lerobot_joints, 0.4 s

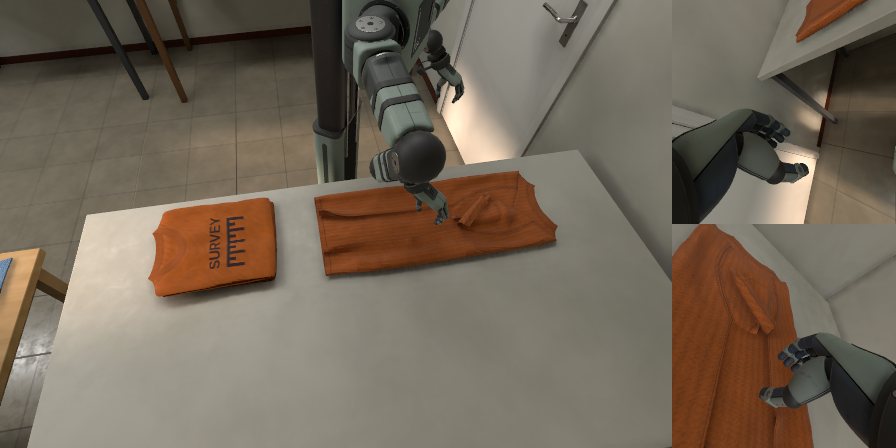R joints 90 50 0 136 -59 58 -97, 303 -261 851, 1 0 -100, 100 -2 1, 44, tips 12 11 105, 18 68 105, 4 67 105, -11 68 102. L joints 14 69 62 143 -83 42 -156, 201 248 844, 0 1 -100, -100 1 0, 44, tips 12 -11 105, 17 -67 105, 4 -68 105, -11 -68 102. Torso joints 823. Base. Camera 332 -890 1701, -25 48 -84, 90 44 -2
{"right_j1.pos": 90.5, "right_j2.pos": 49.6, "right_j3.pos": -0.1, "right_j4.pos": 135.8, "right_j5.pos": -59.4, "right_j6.pos": 58.2, "right_j7.pos": -96.9, "right_grip.pos": 54, "right_thumb_x.pos": 12.2, "right_thumb_y.pos": 11.1, "right_thumb_z.pos": 104.5, "right_index_x.pos": 17.9, "right_index_y.pos": 67.5, "right_index_z.pos": 105.0, "right_middle_x.pos": 3.6, "right_middle_y.pos": 67.5, "right_middle_z.pos": 105.0, "right_ring_x.pos": -10.5, "right_ring_y.pos": 67.9, "right_ring_z.pos": 102.1, "left_j1.pos": 14.4, "left_j2.pos": 68.7, "left_j3.pos": 62.2, "left_j4.pos": 142.6, "left_j5.pos": -83.3, "left_j6.pos": 41.6, "left_j7.pos": -156.2, "left_grip.pos": 54, "left_thumb_x.pos": 12.2, "left_thumb_y.pos": -11.3, "left_thumb_z.pos": 104.6, "left_index_x.pos": 17.4, "left_index_y.pos": -67.3, "left_index_z.pos": 105.4, "left_middle_x.pos": 3.5, "left_middle_y.pos": -67.7, "left_middle_z.pos": 105.3, "left_ring_x.pos": -10.6, "left_ring_y.pos": -67.9, "left_ring_z.pos": 101.9, "t1.pos": 823.2, "forward.pos": 0.0, "left.pos": 0.0, "turn_left.pos": 0.0}

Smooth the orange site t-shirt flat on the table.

{"right_j1.pos": 90.5, "right_j2.pos": 49.5, "right_j3.pos": -0.1, "right_j4.pos": 135.8, "right_j5.pos": -59.3, "right_j6.pos": 58.2, "right_j7.pos": -96.7, "right_grip.pos": 55, "right_thumb_x.pos": 12.3, "right_thumb_y.pos": 10.9, "right_thumb_z.pos": 104.5, "right_index_x.pos": 17.8, "right_index_y.pos": 67.7, "right_index_z.pos": 105.0, "right_middle_x.pos": 3.6, "right_middle_y.pos": 67.5, "right_middle_z.pos": 104.9, "right_ring_x.pos": -10.5, "right_ring_y.pos": 68.1, "right_ring_z.pos": 102.2, "left_j1.pos": 14.5, "left_j2.pos": 68.7, "left_j3.pos": 62.2, "left_j4.pos": 142.6, "left_j5.pos": -83.2, "left_j6.pos": 41.7, "left_j7.pos": -156.2, "left_grip.pos": 54, "left_thumb_x.pos": 12.3, "left_thumb_y.pos": -11.9, "left_thumb_z.pos": 104.5, "left_index_x.pos": 17.4, "left_index_y.pos": -67.4, "left_index_z.pos": 105.4, "left_middle_x.pos": 3.6, "left_middle_y.pos": -67.9, "left_middle_z.pos": 105.4, "left_ring_x.pos": -10.6, "left_ring_y.pos": -68.1, "left_ring_z.pos": 101.9, "t1.pos": 823.2, "forward.pos": -6.3, "left.pos": -3.4, "turn_left.pos": 4.4}
